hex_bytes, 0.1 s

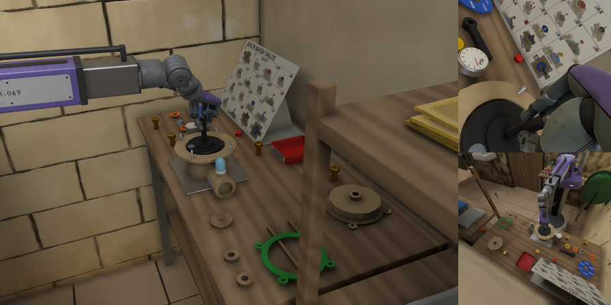R -98 533 1129, 0 100 -1, 58 1 82, 8, tips 15 33 122, 24 56 121, 6 55 123, -8 28 65, -17 31 56. Base. Camera 694, -2 49 87, 100 4 0

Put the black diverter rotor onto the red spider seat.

80380383F800800800FFF800800800800800800800800800800800800800800800800800800
